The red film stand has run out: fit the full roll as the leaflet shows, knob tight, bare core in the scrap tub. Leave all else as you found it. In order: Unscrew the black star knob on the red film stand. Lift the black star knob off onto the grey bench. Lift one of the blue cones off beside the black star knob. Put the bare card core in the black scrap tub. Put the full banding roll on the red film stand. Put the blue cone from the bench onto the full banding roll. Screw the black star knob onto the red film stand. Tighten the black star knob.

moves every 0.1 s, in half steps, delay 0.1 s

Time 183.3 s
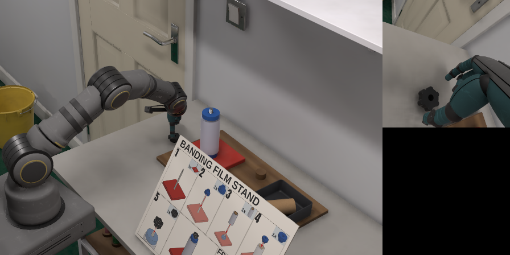C535 R494788666500600500515500599043t513501605i513577605m505537563e455702584

R501510498500498500500t500502500i500496500
R501522498t500507500i500494500
R501534498500496500500t500509500i500494500
R501536498t500503500i500494500
R499532497t500502500
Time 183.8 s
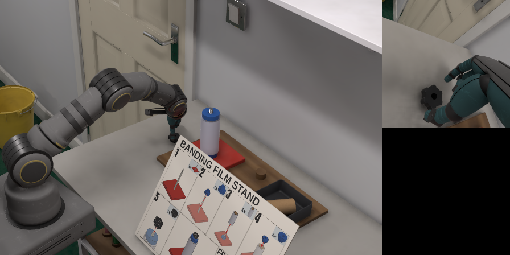C535 R494791666500600500514500599035t513506605i513572605m505537563e456704584

R499524497t500502500
R500516500
R500508500t500499500i500499500m500500499
Rt500504500i500493500
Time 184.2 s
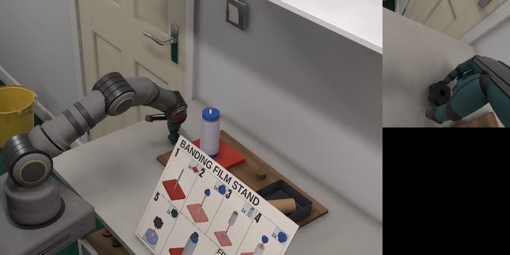C535 R494796666500600500513500599030t513509605i513568605m505537563e457707584

Rt500501500i500499500
Rt500506500i500495500
Rt500500499i500503500
Rt500504500i500495500
Rt500504500i500495500
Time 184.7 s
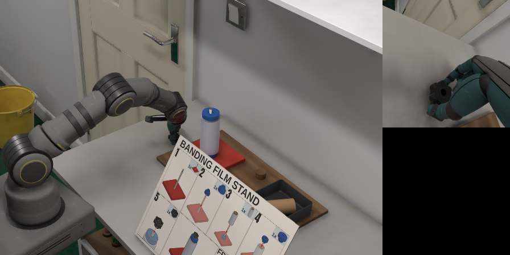C535 R494796666500600500513500599025t513513604i513565605m505537562e457707584

Rt500505500i500495500
Rt500505500i500495500
Rt500505500i500495500
Rt500501500i500498500
Rt500506499i500493499
Rt501514497i502486496m500500497
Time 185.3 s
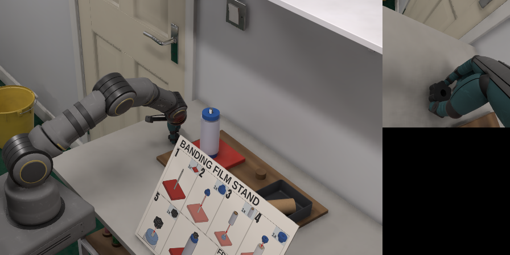C535 R494796666500600500513500599018t513517605i513559606m505537562e457707584

Rt502520494i503480493
hold
R500496500t502522494i502480493m500500497
R500492500t501515496i501486496
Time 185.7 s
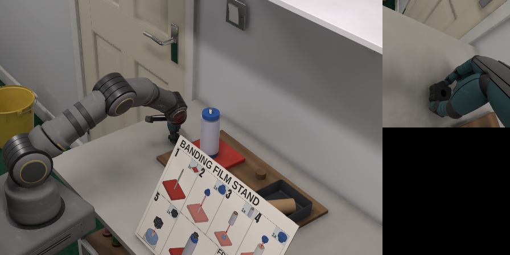C535 R494796666500600500513500599016t513519604i514557605m505537559e457707584

R501472498t501510498i500492498m500500497
R502442497m500500497
R508408491500496500500i501491498
R515382483500492500500m500500498
